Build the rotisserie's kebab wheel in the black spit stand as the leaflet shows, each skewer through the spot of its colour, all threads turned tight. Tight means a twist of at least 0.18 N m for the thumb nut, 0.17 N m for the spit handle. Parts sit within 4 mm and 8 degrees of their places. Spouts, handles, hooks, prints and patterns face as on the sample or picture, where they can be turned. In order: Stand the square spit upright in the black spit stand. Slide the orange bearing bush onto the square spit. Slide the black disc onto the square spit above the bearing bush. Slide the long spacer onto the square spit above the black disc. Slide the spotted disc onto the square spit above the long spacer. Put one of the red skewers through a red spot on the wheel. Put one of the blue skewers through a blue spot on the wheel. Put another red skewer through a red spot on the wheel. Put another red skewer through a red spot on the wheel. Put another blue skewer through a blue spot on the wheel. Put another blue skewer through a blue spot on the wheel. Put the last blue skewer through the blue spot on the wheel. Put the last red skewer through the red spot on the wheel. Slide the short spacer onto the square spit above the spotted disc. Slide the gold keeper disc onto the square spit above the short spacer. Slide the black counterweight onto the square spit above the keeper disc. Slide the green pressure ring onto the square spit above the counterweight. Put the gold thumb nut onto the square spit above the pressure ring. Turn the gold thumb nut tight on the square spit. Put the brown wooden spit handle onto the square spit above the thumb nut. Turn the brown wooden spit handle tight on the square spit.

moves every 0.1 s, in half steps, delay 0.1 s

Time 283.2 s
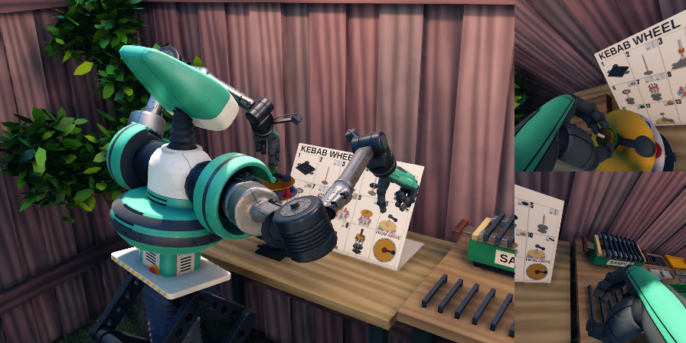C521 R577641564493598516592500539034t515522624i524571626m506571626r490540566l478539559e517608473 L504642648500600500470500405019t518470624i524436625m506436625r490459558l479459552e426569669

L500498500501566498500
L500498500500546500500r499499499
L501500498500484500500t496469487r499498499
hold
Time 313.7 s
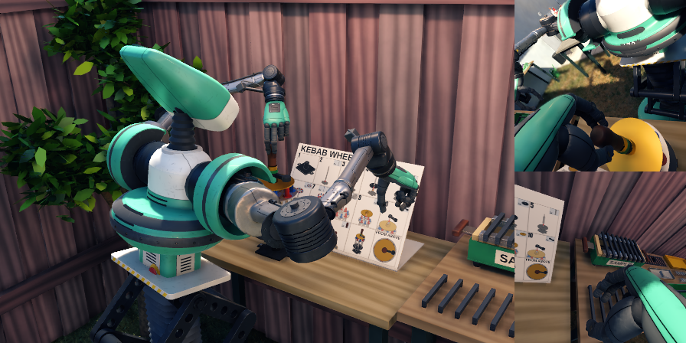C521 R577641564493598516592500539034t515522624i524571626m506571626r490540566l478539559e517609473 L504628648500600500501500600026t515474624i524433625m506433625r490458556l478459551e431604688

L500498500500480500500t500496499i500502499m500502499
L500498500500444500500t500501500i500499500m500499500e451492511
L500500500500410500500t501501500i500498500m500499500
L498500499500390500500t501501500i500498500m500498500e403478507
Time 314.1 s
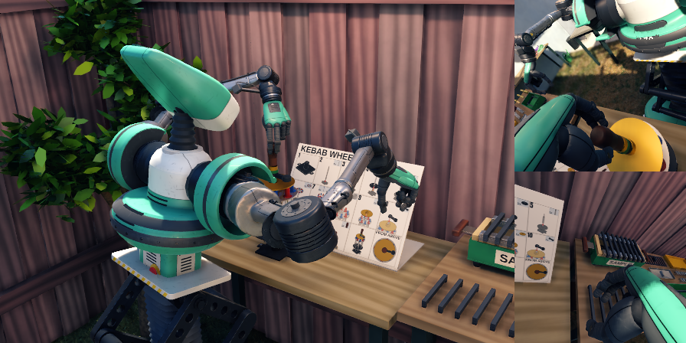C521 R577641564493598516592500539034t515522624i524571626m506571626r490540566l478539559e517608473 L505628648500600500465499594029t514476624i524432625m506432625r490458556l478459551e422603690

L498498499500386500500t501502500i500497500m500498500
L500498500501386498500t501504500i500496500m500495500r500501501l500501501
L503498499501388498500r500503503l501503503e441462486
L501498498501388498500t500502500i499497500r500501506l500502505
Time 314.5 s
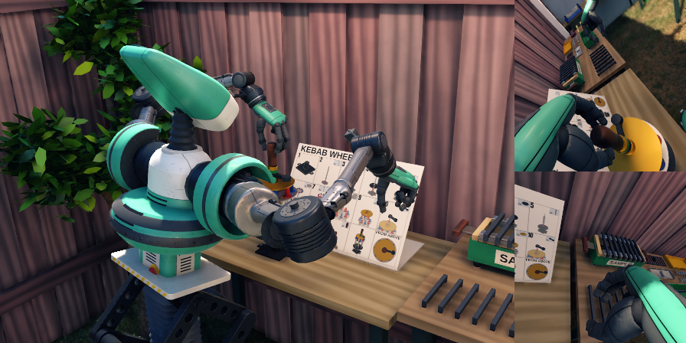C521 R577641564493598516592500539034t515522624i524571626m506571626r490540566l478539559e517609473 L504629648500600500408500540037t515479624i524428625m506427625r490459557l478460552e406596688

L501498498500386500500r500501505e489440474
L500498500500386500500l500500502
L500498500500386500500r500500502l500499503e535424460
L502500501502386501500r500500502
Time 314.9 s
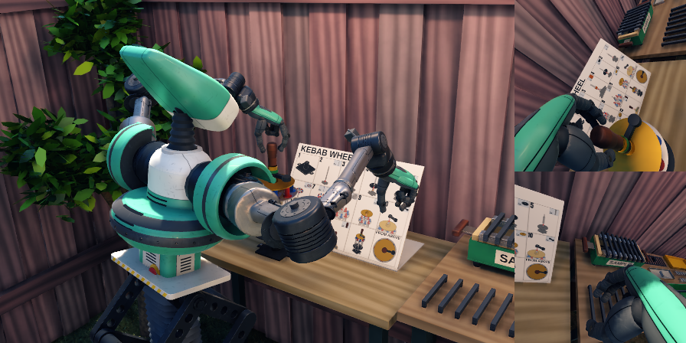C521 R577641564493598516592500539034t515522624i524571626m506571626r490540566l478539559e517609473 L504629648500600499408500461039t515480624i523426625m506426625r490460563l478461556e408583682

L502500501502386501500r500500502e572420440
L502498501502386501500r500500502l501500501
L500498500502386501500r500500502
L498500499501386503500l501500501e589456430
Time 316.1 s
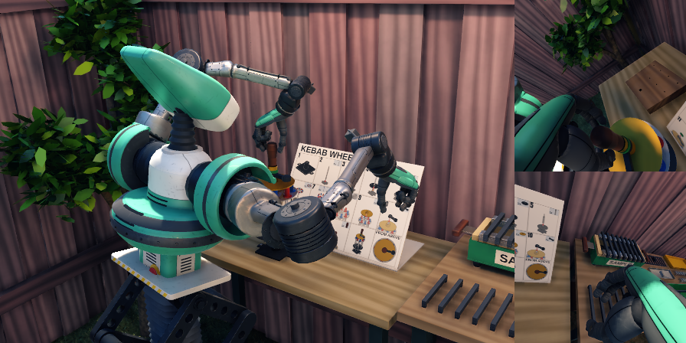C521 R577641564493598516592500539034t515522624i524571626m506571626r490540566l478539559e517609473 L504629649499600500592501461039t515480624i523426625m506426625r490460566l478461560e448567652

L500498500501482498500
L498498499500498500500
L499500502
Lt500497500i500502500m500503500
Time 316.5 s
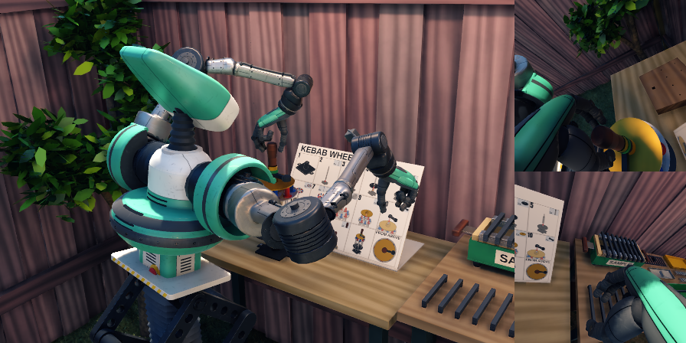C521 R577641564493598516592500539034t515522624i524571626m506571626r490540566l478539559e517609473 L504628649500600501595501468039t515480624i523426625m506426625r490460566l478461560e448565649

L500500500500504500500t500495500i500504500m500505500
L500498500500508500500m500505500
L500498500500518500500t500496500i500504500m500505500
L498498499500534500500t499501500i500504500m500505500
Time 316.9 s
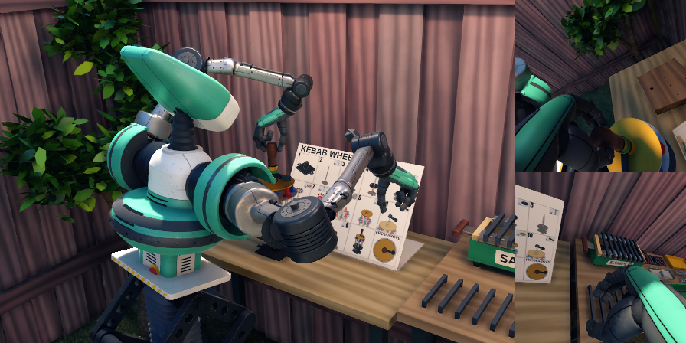C521 R577641564493598516592500539034t515522624i524571626m506571626r490540566l478539559e517609473 L504628649499600501593501462030t516476624i523430625m506431625r490460566l478461560e448565649

L498500499500564500500i500504500m500501500
L500500500500592500500t499501500i500504501m500499500e460482510
L500498500500606500500t500498499i500499500m500501499
L500498500500610500500t500492498i500502499m500505498r500500499l501500499e442500550
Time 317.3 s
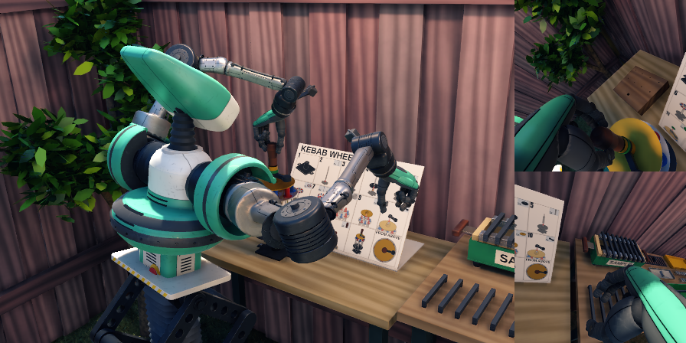C521 R577641564493598516592500539034t515522624i524571626m506571626r490540566l478539559e517609473 L504628649500600501556501417030t515477624i523433626m506432625r490460566l478461560e441562651

L500500500500610500500t501486497i499505498m500508498r500500497l501500497
L500500500500610500500t501483496i499509497m500509497
L500500500500610500500i499508498r500500497l501500497
L498500499498610499500r500500497l501499497e423550582
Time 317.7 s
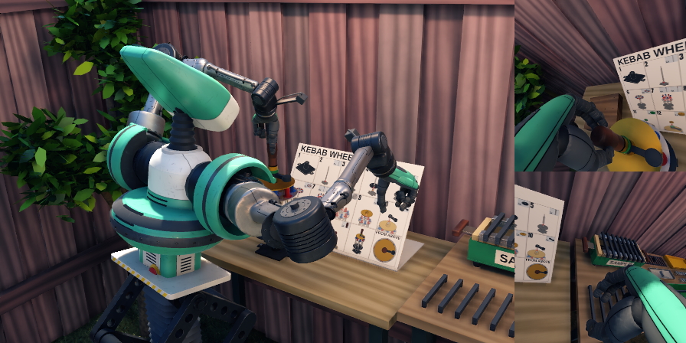C521 R577641564493598516592500539034t515522624i524571626m506571626r490540566l478539559e517609473 L505629648500600501480501402026t516475624i523434625m507434625r490460563l479461556e427566665

L498498499498610499500t500484496
L500500500500610500500r500500497l500500498
L500500500501610498500r500500497l500500498
L498500499500610500500
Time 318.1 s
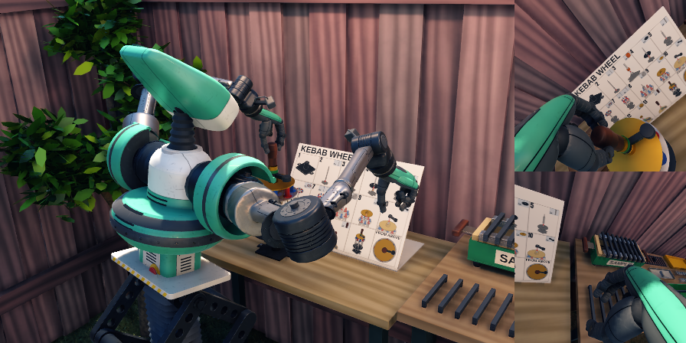C521 R577641564493598516592500539034t515522624i524571626m506571626r490540566l478539559e517608473 L505629648500600500416500446026t516475624i523434625m507434625r490460559l479460553e411580680

L498500499500610500500e449570538
L500500500498610499500r500499499l500499499
L500500500498612499500
L499500502498612499500
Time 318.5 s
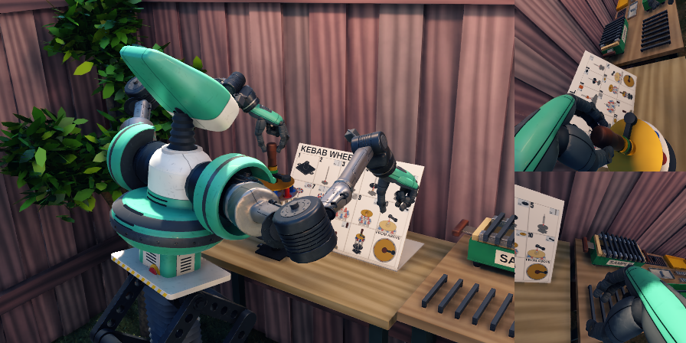C521 R577641564493598516592500539034t515522624i524571626m506571626r490540566l478539559e517609473 L504629648500600501402500521026t515475624i523434625m507434625r491460558l479459552e405594687

L499500502500610500500r499499499l500499499e541540516
L500500500500610500500
L501500498500612500500e582524504
L501500498498610499500r500498499
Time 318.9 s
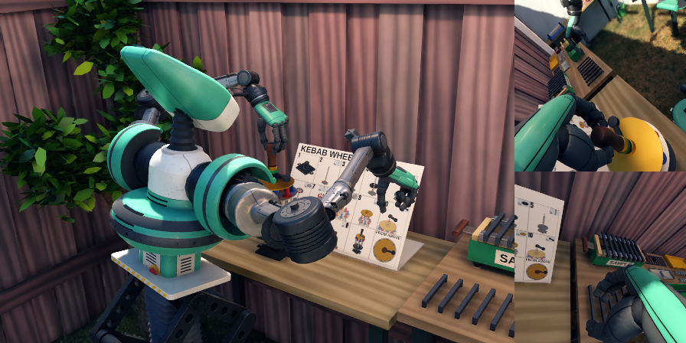C521 R577641564493598516592500539034t515522624i524571626m506571626r490540566l478539559e517609473 L504629648500600501446500584026t515475624i523434625m507434625r490459557l478459551e416602690

L500500500498600499500e585510490
L498500499500582500500
L498500499502548501500
L498500499500518500500
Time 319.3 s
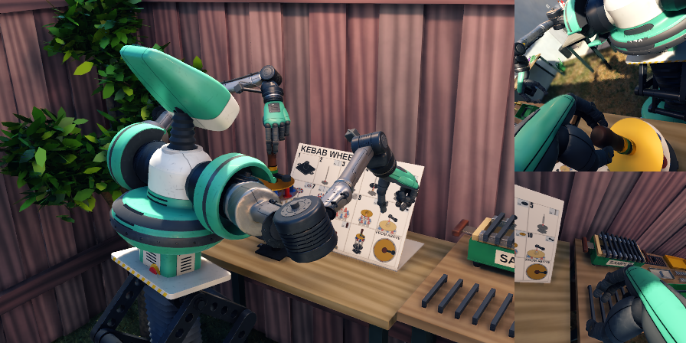C521 R577641564493598516592500539034t515522624i524571626m506571626r490540566l478539559e517608473 L504629648500600500500500600026t515475624i523434625m507434625r490457556l478458551e430604688

hold
hold
hold
L501500498502492501500t500491498i500504499m500505498
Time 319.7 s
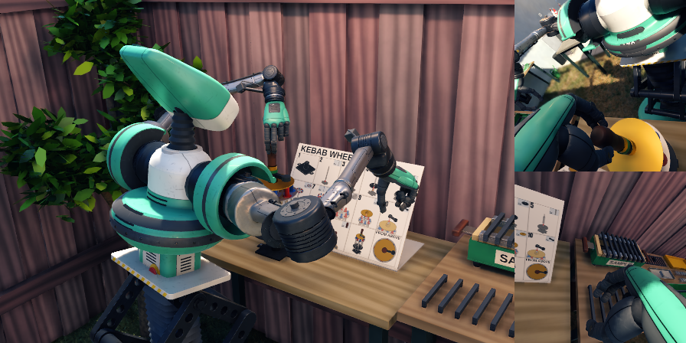C521 R577641564493598516592500539034t515522624i524571626m506571626r490540566l478539559e517608473 L504629648500600500502500600026t515475624i523434625m507434625r490457556l478458551e431604688

L500500500502478501500t500499500i500501500m500501500
L500498500500444500500t500501500i500499500m500499500e451494511
L499500502500410500500t501501500i500498500m500498500
L497500501500392500500t501501500i500497500m500498500e405482508
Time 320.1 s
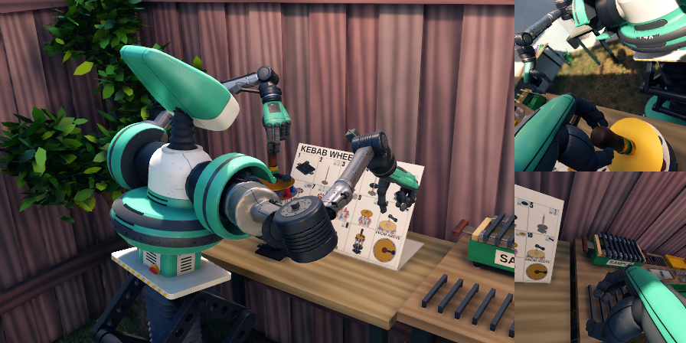C521 R577641564493598516592500539034t515522624i524571626m506571626r490540566l478539559e517608473 L505629648500600501465499594030t515477624i524432625m507432625r490457556l478458551e422603690

L498498499500386500500t501502500i500497500m500498500
L501498498501386498500t500503500i500497500m500497500e424466490
L503498499501386498500t500502500
L500498500501388498500i500498500m500497500r500501502l500501501
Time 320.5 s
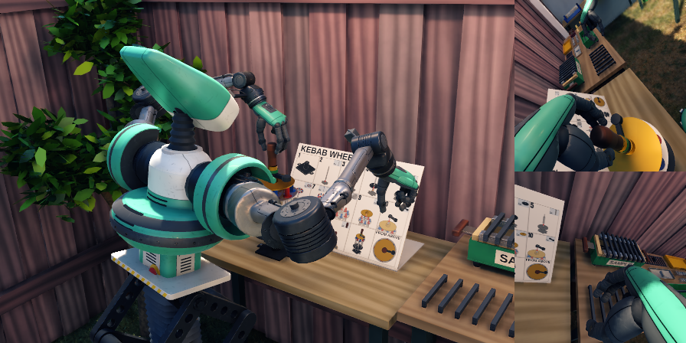C521 R577641564493598516592500539034t515522624i524571626m506571626r490540566l478539559e517609473 L504629648499600501408499540035t515479624i524429625m507429625r490457556l478458551e406596688

L500496500501388498500l500501503e489442474
L500498500501386498500i500498500r500502506l500501503
L501498498501386498500r500501504l501501506e535422460
L503500499500386500500t500501500
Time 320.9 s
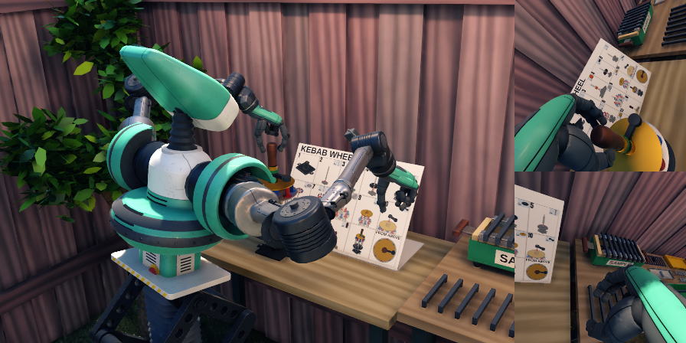C521 R577641564493598516592500539034t515522624i524571626m506571626r490540566l478539559e517608473 L504629648500600500408500461038t515479624i524427625m507427625r490459561l478460555e408583682

L502498501502386501500r500500502l501501504e574420441
L502500501502386501500r500500502l500500502
L500498500502386501500r500500502e588440429
L500500500501386503500r500500502l500500501
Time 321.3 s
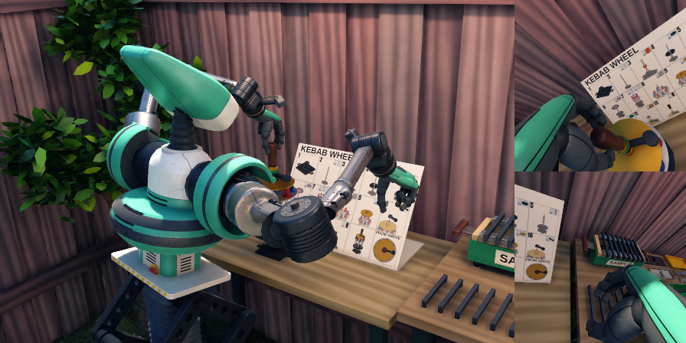C521 R577641564493598516592500539034t515522624i524571626m506571626r490540566l478539559e517608473 L505629648501600500464500407038t515480624i524426625m507427625r490459564l479461559e423569670

L498498499501386503500r500500502e586470433
L498500499499386502500
L498500499499386502500e571496448
L500500500499388502500
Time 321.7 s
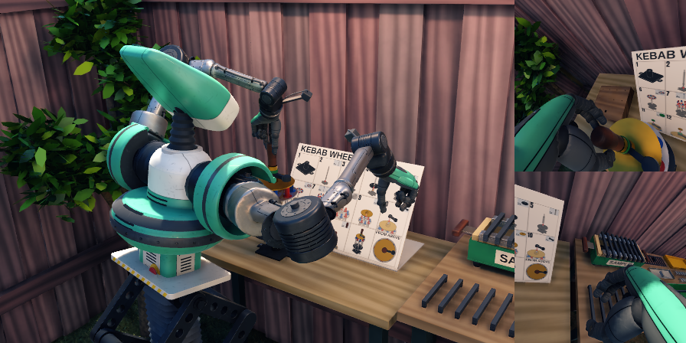C521 R577641564493598516592500539034t515522624i524571626m506571626r490540566l478539559e517608473 L504629649501600500544500410039t515480624i524426625m507427625r490459565l479461560e439566658

L500500500501390503500
L500500500499400502500e542512480
L498500499500418500500e523490457
L498498499500452500500e510482459
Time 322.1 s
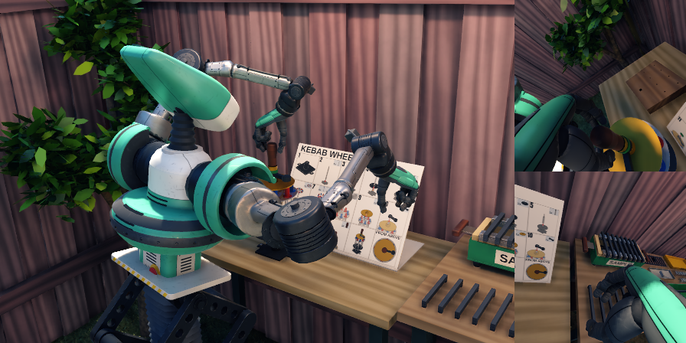C521 R577641564493598516592500539034t515522624i524571626m506571626r490540566l478539559e517608473 L504629649499600500592501461039t515480624i524426625m507427625r490459565l479461560e448567652

hold
L500498500
L499502502
hold
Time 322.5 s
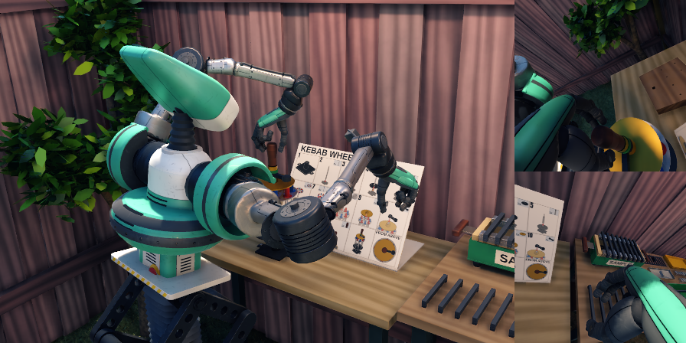C521 R577641564493598516592500539034t515522624i524571626m506571626r490540566l478539559e517608473 L504629649499600500595501468039t515480624i524426625m507427625r490459565l479461560e448565649

hold
L500498500500504500500t500496500i500504500m499505500
L500498500500508500500
L500500500500518500500t500496500i500504500m500505500
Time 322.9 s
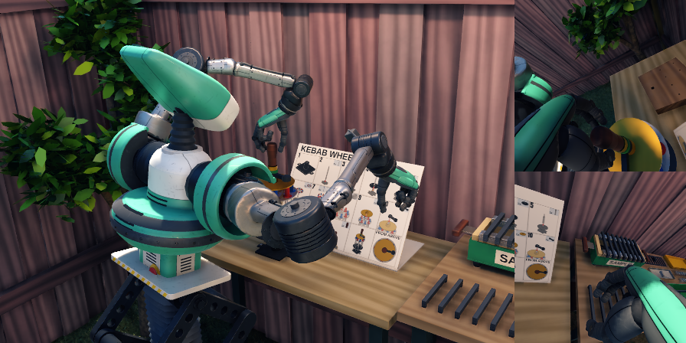C521 R577641564493598516592500539034t515522624i524571626m506571626r490540566l478539559e517608473 L504628649499600500594501465033t515477624i524429625m506431625r490459565l479461560e448565649

L500500500500532500500t500496500i500504500m500505500
L500500500501562498500i500504500m500505500
L498500499501592498500t499502500i500504500m500500499e458480509
L498498499500608500500t499500500i499500500m500501499
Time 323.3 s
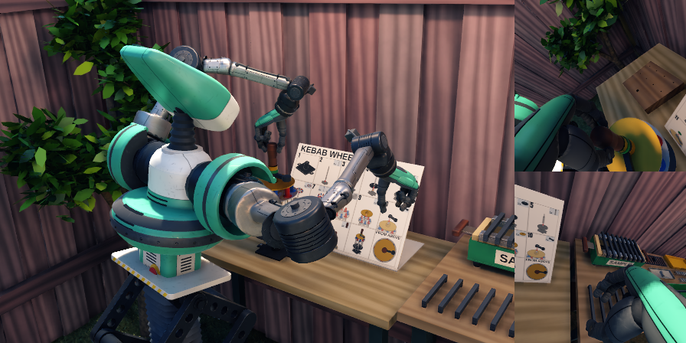C521 R577641564493598516592500539034t515522624i524571626m506571626r490540566l478539559e517608473 L504629649500600501571500430028t516477624i524433625m506433626r490459565l479461560e443563650

L500500500500610500500t500493499i499502500m500504499l500500499e443500549
L500500500500610500500t501485497i499504499m500507498r500500497l500500497
L500500500500610500500t501481495i499508497m500509497l501500497
L500498500500610500500r500500497
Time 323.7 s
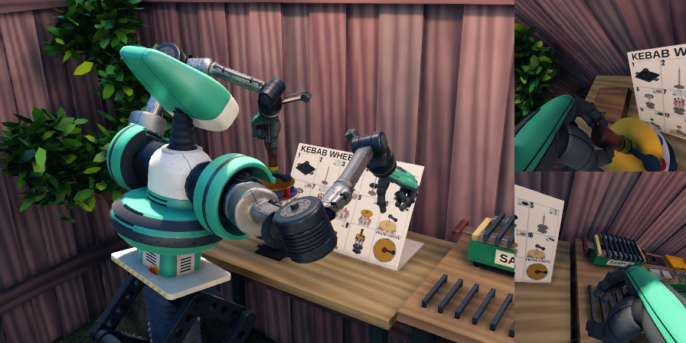C521 R577641564493598516592500539034t515522624i524571626m506571626r490540566l478539559e517608473 L504629648500600500500500400026t516475624i523433625m506434625r490459563l479461557e430564661

L500500500500610500500i499509498m500509497r500500497l501499498e425552583
L500498500500610500500l501500498
L500498500500610500500r500500497l500500498
L500500500498610499500r500500497l500500498
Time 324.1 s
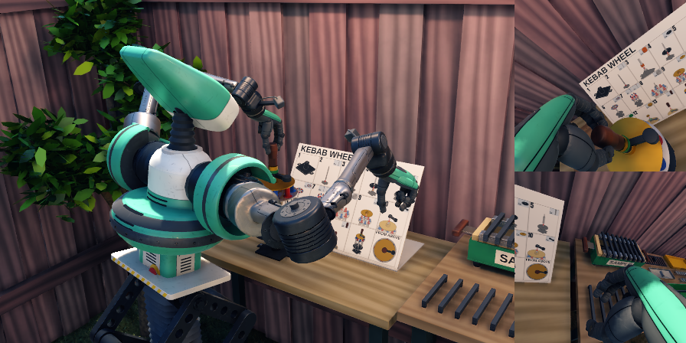C521 R577641564493598516592500539034t515522624i524571626m506571626r490540566l478539559e517609473 L504629648499600500428500430026t516475624i523433625m506434625r490459560l479460555e415576677

L498500499498610499500e434576549
L498500499500610500500r500499497l500499498
L500500500500610500500
L500500500498610499500e494558526
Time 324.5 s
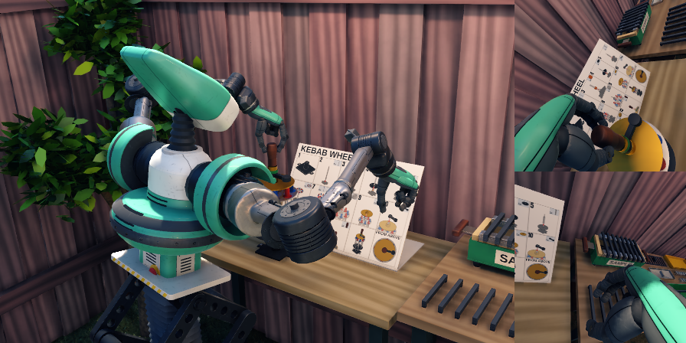C521 R577641564493598516592500539034t515522624i524571626m506571626r490540566l478539559e517609473 L504629648499600500400499502026t516475624i523433625m506434625r490459557l479460552e405591686

L500500500498612499500r499499499l500499499
L498500499500612500500
L500500500500612500500e562532511
L500500500500612500500
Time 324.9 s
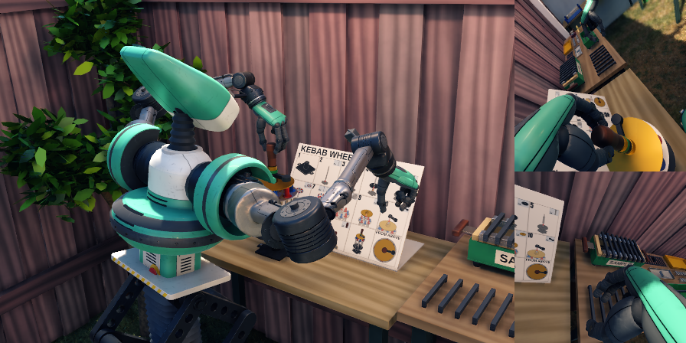C521 R577641564493598516592500539034t515522624i524571626m506571626r490540566l478539559e517609473 L504629648499600500431499572026t516475624i523433625m506434625r490458556l478459551e412600690

L498500499498610499500
L498500499498598499500e583512491
L500500500500582500500
L499500497501548498500
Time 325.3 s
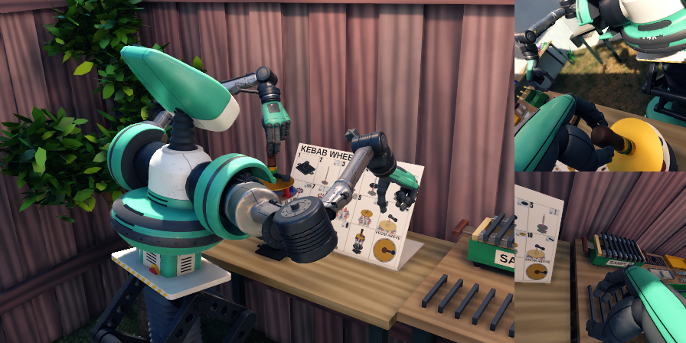C521 R577641564493598516592500539034t515522624i524571626m506571626r490540566l478539559e517608473 L504629648500600500493500600026t516474624i523433625m506434625r490458556l478459551e429603688

L499500497500518500500
hold
hold
L500498500502492501500t500487497i500506498m499506498r500499500
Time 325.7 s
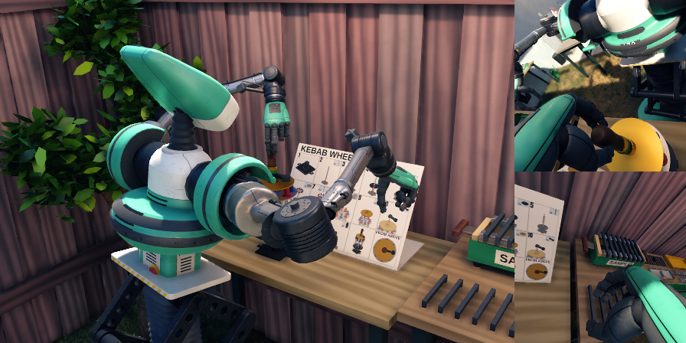C521 R577641564493598516592500539034t515522624i524571626m506571626r490540566l478539559e517608473 L504629648500600500502500600026t516475624i523433625m506434625r490458556l478459551e431604688

L500498500502480501500t500496499i500502499m500502499
L498500499501444498500t500501500i500499500m500499500r500501500e445492509
L497500501501408498500t501501500i499498500r500501500
L497498501500390500500t501501500i499498500m500498500
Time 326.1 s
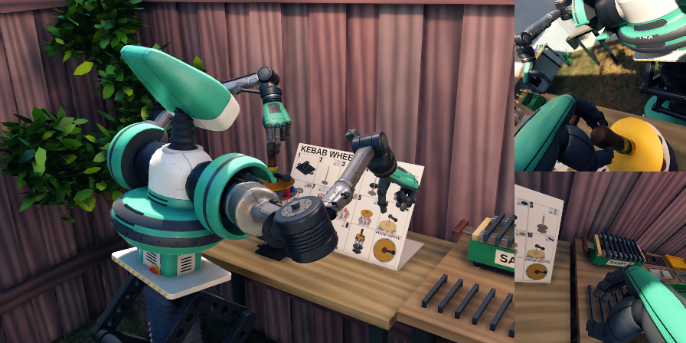C521 R577641564493598516592500539034t515522624i524571626m506571626r490540566l478539559e517608473 L505629648500600501465499594029t515477624i524432625m506433625r490458556l478459551e421602690

L498498499500386500500t501502500i500497500m500498500e412478500
L500498500501386498500t501504500i500495500m500494500r500500501l500501501
L502498501501386498500t500503500m500494499r500501502l500501504e437458484
L501498498499388497500m500496500r500501506l500501503
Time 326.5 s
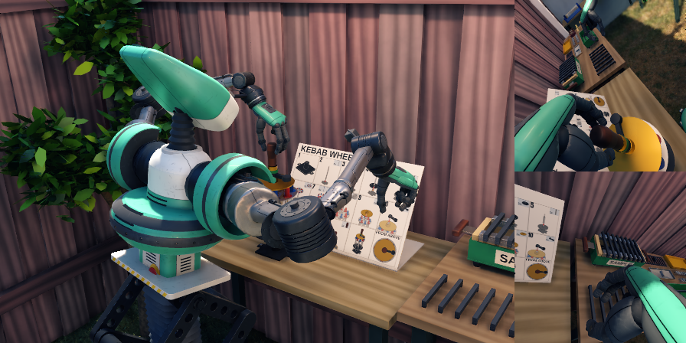C521 R577641564493598516592500539034t515522624i524571626m506571626r490540566l478539559e517609473 L504629648499600501408499539037t516480624i523427625m506427625r490459557l478459553e406596688

L501498498501388498500m500499500l501501506
L501498498500386500500l501501504e515430467
L502498501500386500500i501500500r500500502l501501504
L502498501502386501500r500500502e556418451
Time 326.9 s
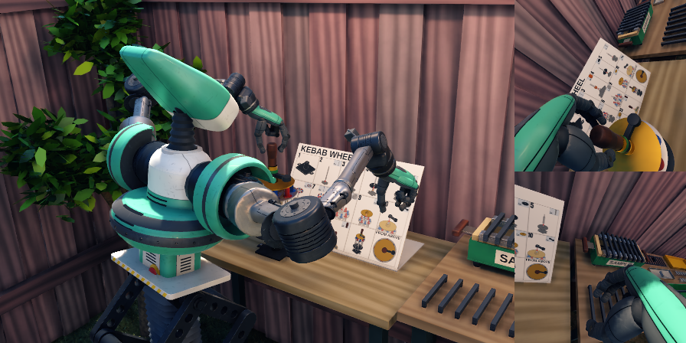C521 R577641564493598516592500539034t515522624i524571626m506571626r490540566l478539559e517608473 L504629648500600499408499461039t516480624i523426625m506426625r490460563l479461558e408583682

L500500500502386501500r500500502
L500498500502386501500r500500502e584430434
L500498500502386501500r500500502
L500498500501386503500e590454428
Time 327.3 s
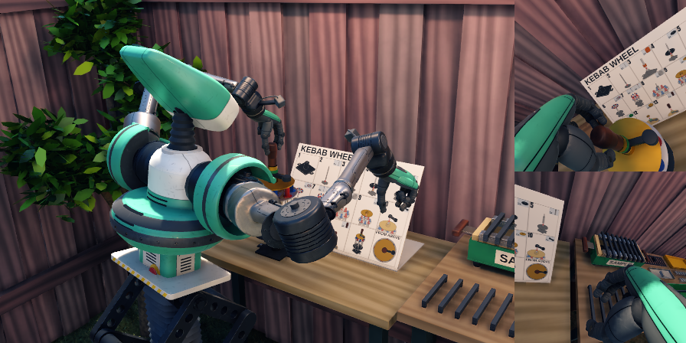C521 R577641564493598516592500539034t515522624i524571626m506571626r490540566l478539559e517609473 L504629648501600499465500406039t516480624i524426625m506426625r490460565l479461560e423570670

L500500500501386503500
L500500500501386503500
L500500500501388503500e573498449
L500500500499388502500
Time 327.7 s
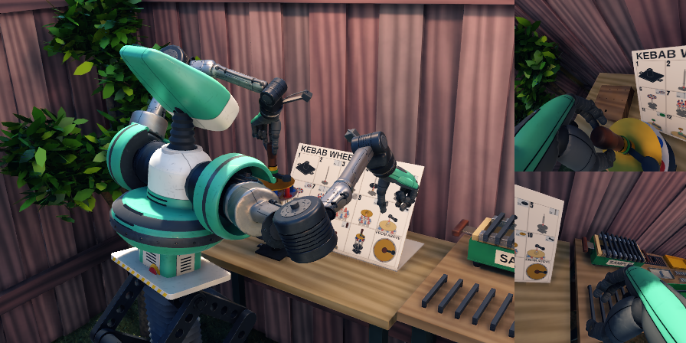C521 R577641564493598516592500539034t515522624i524571626m506571626r490540566l478539559e517608473 L504629649500600500544500410039t516480624i524426625m506426625r490460566l479461560e439566658

L498500499500390500500
L498500499500400500500e540510479
L498500499499418502500e526488456
L500498500500452500500e510482457
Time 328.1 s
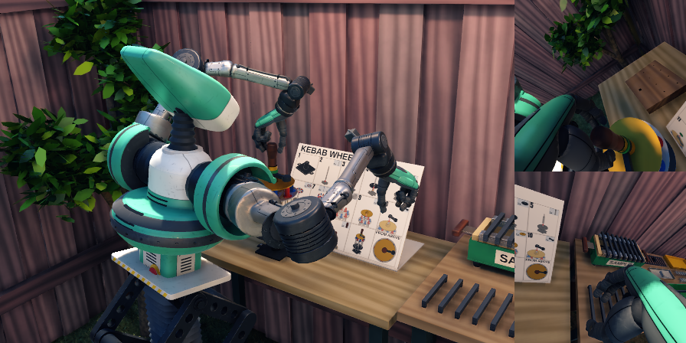C521 R577641564493598516592500539034t515522624i524571626m506571626r490540566l478539559e517608473 L504629649499600500592501461039t516480624i524426625m506426625r490460566l479461560e448567652

hold
L498500499500498500500
hold
Lt499498500i500503500m500503500
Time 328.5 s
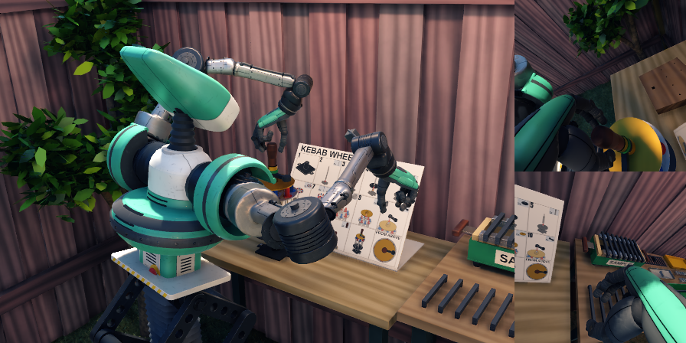C521 R577641564493598516592500539034t515522624i524571626m506571626r490540566l478539559e517609473 L504629649500600501595500468039t516480624i524426625m506426625r490460566l479461560e448565649

L500500500500504500500t499496500i500505500m500505500
L500498500500510500500t500496500m500505500
L500498500500518500500t500496500i500505500m500505500
L500498500500532500500t500496500i500505500m500505500
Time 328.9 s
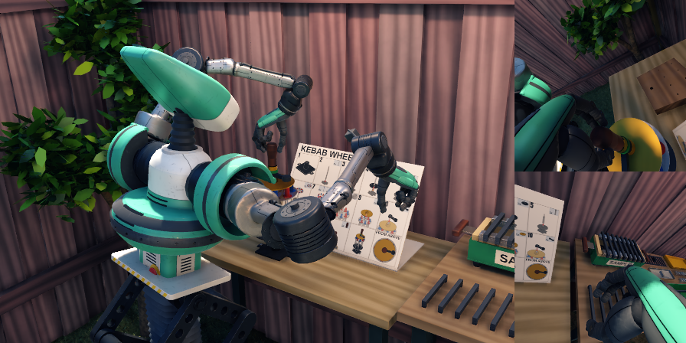C521 R577641564493598516592500539034t515522624i524571626m506571626r490540566l478539559e517609473 L504629649500600501593501462030t515477624i524432625m506431625r490460566l479461560e448565649

L500500500500564500500t500501500i500505500m500505500
L500500500500596500500t500494499i499503499m500503499e460480510
L498500499500612500500t501478494i498509497m500509496r500500498l500500498
L498500499500614500500t503464487i498514495m499514493r500500497e439500552
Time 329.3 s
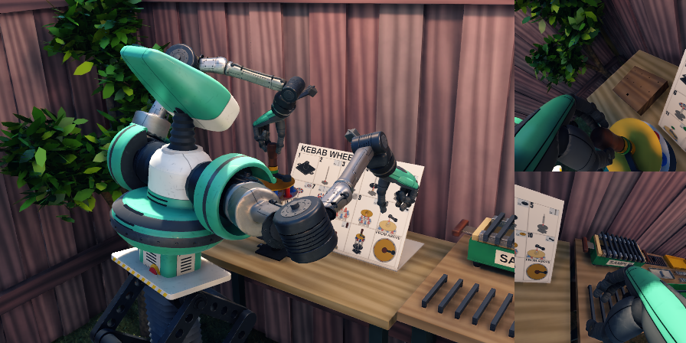C521 R577641564493598516592500539034t515522624i524571626m506571626r490540566l478539559e517608473 L504629649500600501555501416026t516475624i524434625m506434625r490460566l479461559e440562652

L500500500500614500500t503462484i498518494m499517492l501500497
L502498501500614500500t503462484i497519493m499519492r500500497
L500498500500614500500r500500497l501499497
L498498499498614499500r500500497e421558587
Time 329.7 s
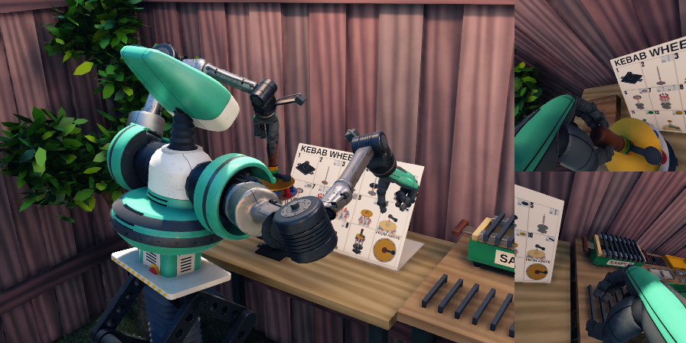C521 R577641564493598516592500539034t515522624i524571626m506571626r490540566l478539559e517609473 L505629648499600501476501403024t516473624i524435625m505434625r490460562l479461556e426566666

L498498499498612499500r500500497l500500498
L499500502498612499500r500499497l500500498
L497498501500614500500e424576558
L497498501500614500500
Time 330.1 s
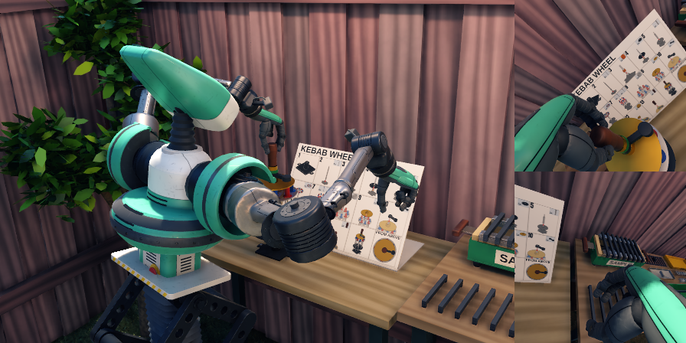C521 R577641564493598516592500539034t515522624i524571626m506571626r490540566l478539559e517608473 L504629648499600501413500452024t516473624i523435625m505434625r490459558l479460553e410582681

L500500500498612499500t502463484r500499498l500499498
L499500502498610499500e478564528
L499500502497610501500
L500500500497612501500r499499499l500499499
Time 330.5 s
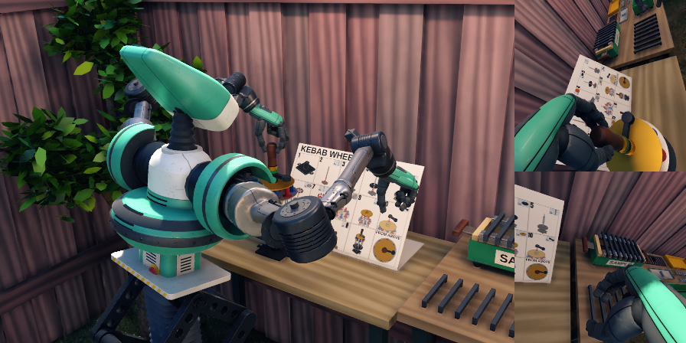C521 R577641564493598516592500539034t515522624i524571626m506571626r490540566l478539559e517609473 L504629648500600502404500529024t516473624i523435625m505434625r490458557l478459551e405595688

L502500501497614501500
L502500501497612501500e567528509
L500500500497596501500
L501500498497574503500
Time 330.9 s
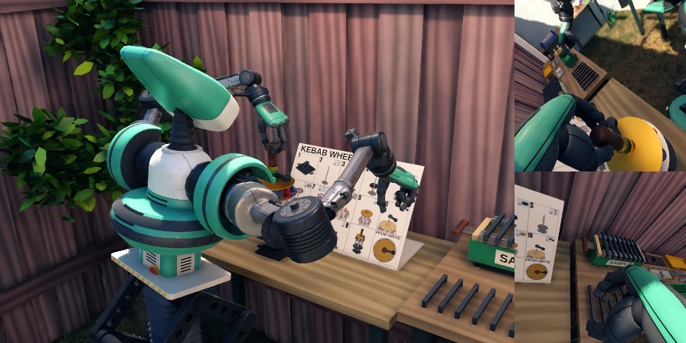C521 R577641564493598516592500539034t515522624i524571626m506571626r490540566l478539559e517608473 L504629648501600501450499587024t516473624i523435625m505434625r490458556l478458551e417601690

L499500497497562503500
L499500497499558502500e554504493
L500500500500552500500
L500498500500542500500
